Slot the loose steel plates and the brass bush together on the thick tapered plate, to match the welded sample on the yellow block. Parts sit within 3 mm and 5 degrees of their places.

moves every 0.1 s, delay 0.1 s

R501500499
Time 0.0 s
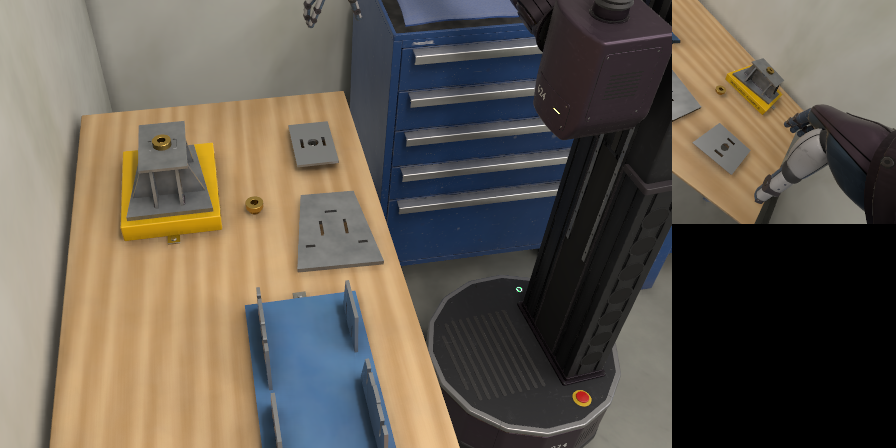C546 R500691580500600500403500474081t513490603i518589604m503590605r489590602l476588586e565658638

B501503500
B502510501
B503520503
B505530505
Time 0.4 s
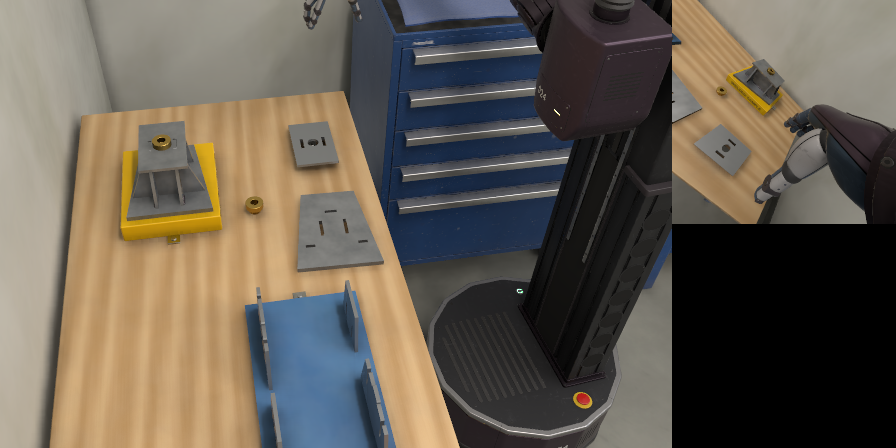C546 R500691578500600500404500474081t513490603i518589604m503590605r489590602l476588586e565658637

R501498495 B507539506
B509548506
B510555507
B511561509
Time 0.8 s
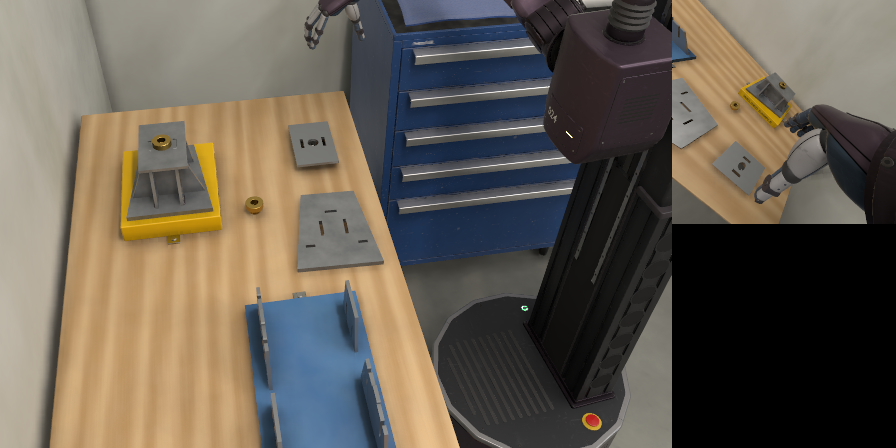C546 R501691558500600500404500472081t513490603i518589604m503590605r489590602l476588586e564658620

B512565510
B512568510
B512570509
B512570509
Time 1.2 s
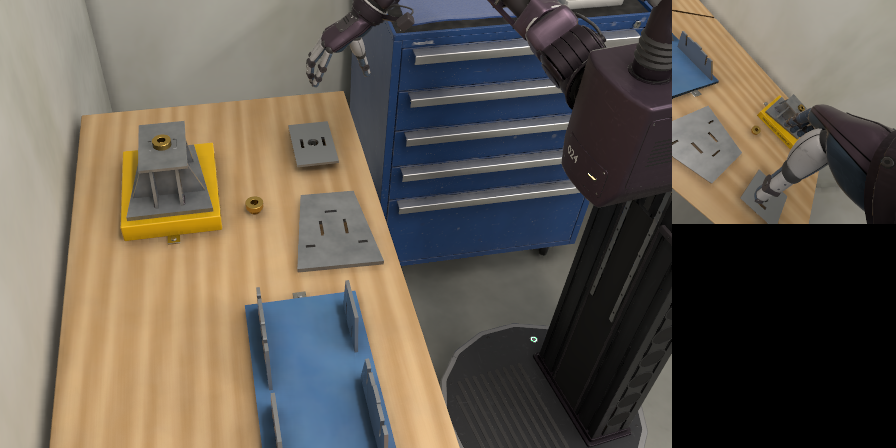C546 R503691522500600500405500469081t513490603i518589604m503590605r489590602l476588586e565658583

B512568510
B512565510
B511560509
B510554507
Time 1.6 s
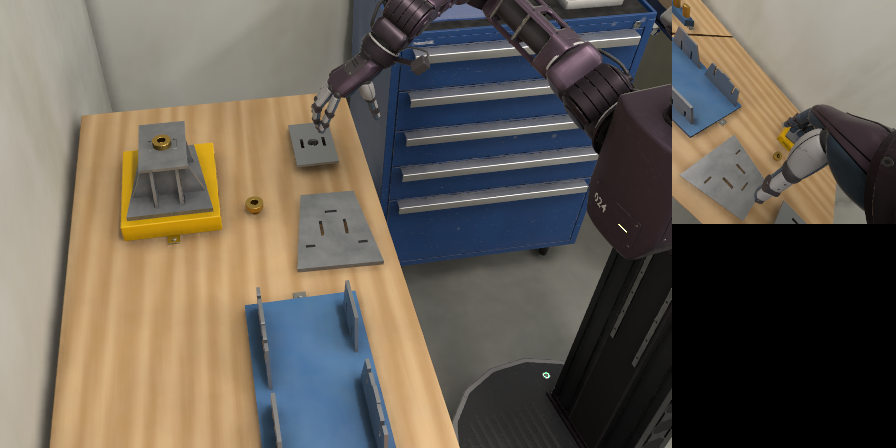C546 R506691494500600500406500467081t513490603i518589604m503590605r489590602l476588586e566658560

B508546506
B507538505
B505529504
B504519503
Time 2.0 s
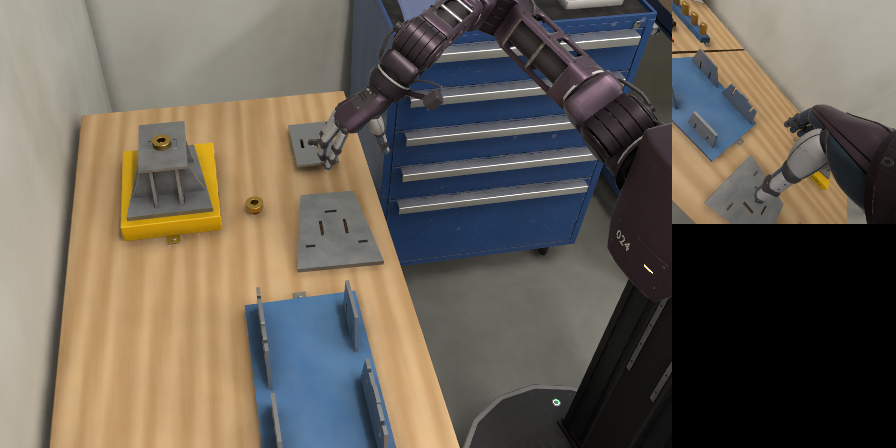C546 R509691473500600500406500465081t513490603i518589604m503590605r489590602l476588586e568658539

B502509502
hold
hold
hold
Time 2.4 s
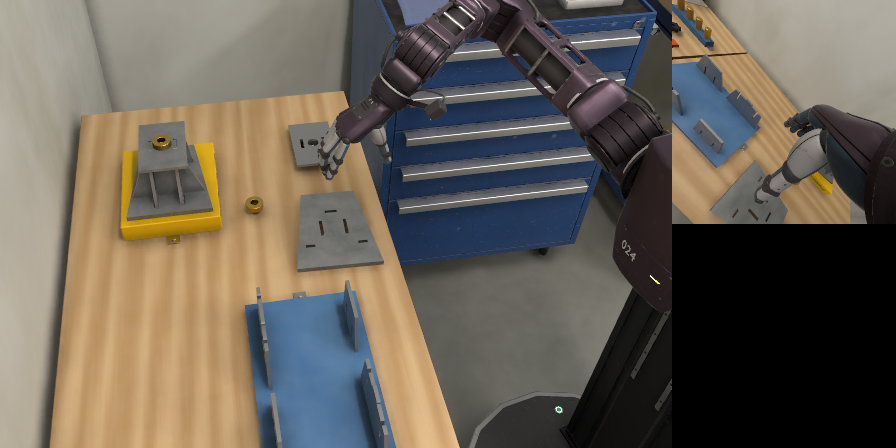C546 R509691469500600500406500465081t513490603i518589604m503590605r489590602l476588586e568658533

hold
hold
hold
hold
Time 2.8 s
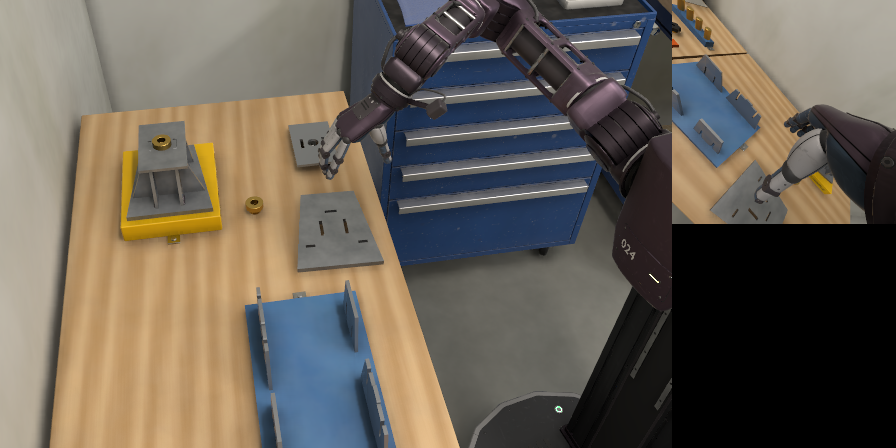C546 R509691469500600500406500465081t513490603i518589604m503590605r489590602l476588586e568658533

R494507492t500503501i500497501m500496500r500497500l500498501
R486514484t500512501i500488501m500488500r500488500l500491504
R478522476m500488500r500488500e479498481
R473526472500499500500t500512500i500489500m500488500r500489500
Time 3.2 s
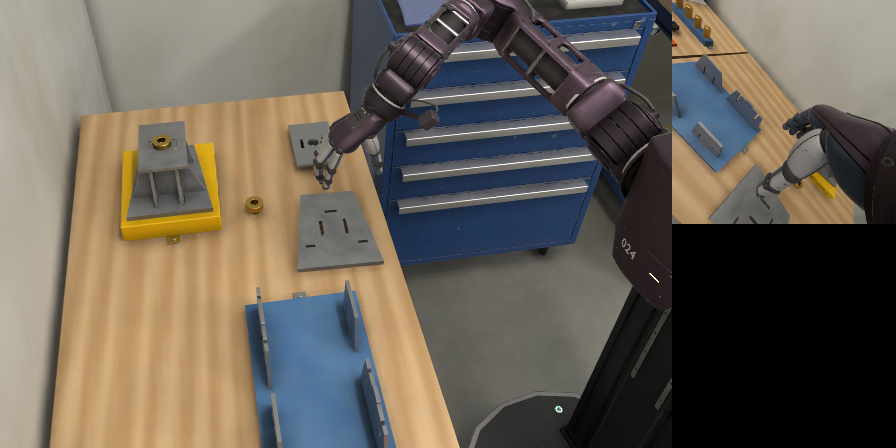C546 R505695465500600500406500465071t513497605i518580606m503582605r490582602l476582589e565657530

R471529470t500510500i500490500m500488500r500488500l501490503
R470529469t500512500i500489500m500488500r500488500l501482502
R471530469t500512500i500489500m500488500r500488500l500484501
R471530469500499501500t500511500i500488500m500488500r500488500l500489500
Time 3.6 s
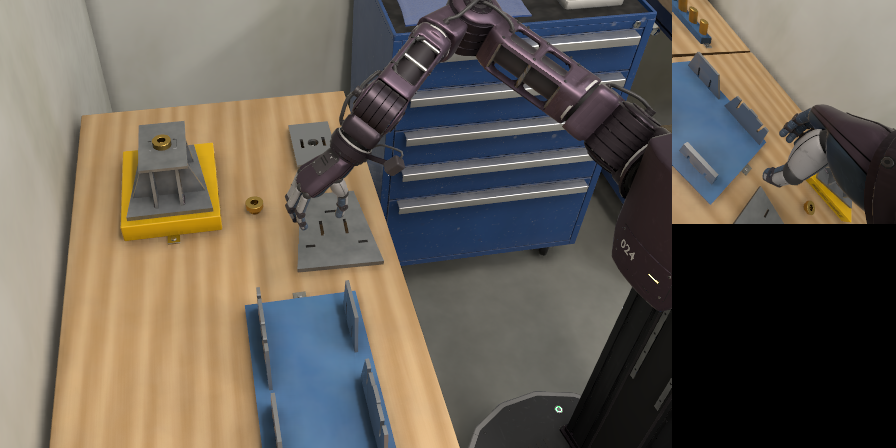C546 R493707453501600500407501464043t513511605i518567606m503567605r490567602l477566592e554656518

R470530469t500509500i500494500m500495500r500495500
R470529469t500503500i500495500m500496500r500496500e478510462
R471529469m500499500e479514460
R472529470499499502500t501507498i500494499m500496499e482518461
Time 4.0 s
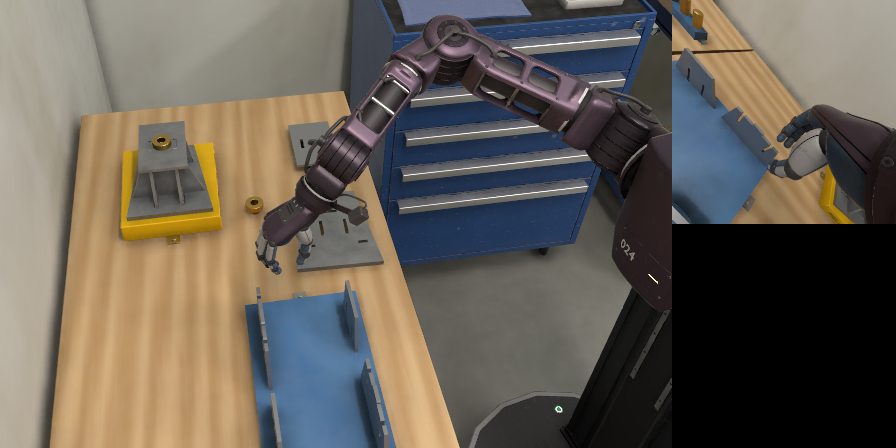C546 R480719440501600501407501463026t513520605i518558606m503558605r490559602l477559592e544660502

R477527475t500501500i500499500m500499500
R483523482t500501500
R491513490500500501500i500502500
hold
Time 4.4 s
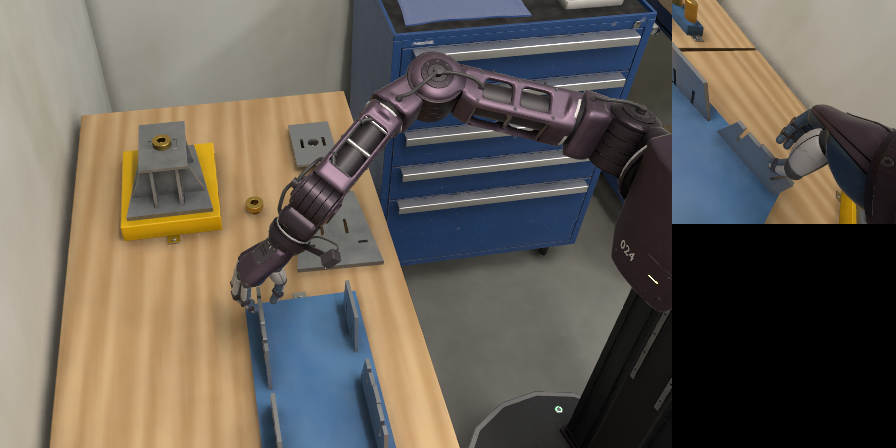C546 R472730430501600500408500462022t513522604i518556606m503556605r490558602l477559592e538667488

hold
hold
hold
hold
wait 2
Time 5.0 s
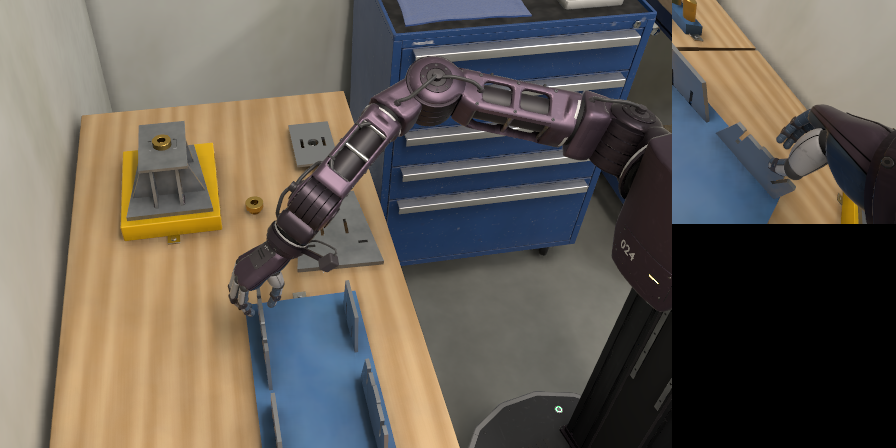C546 R471731430500600500408500462022t513522604i518557605m503557605r490558602l477559592e537668487

R502498499
hold
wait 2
R501510500
R501520500t500505500i500495500m500495500r500494500l500495500
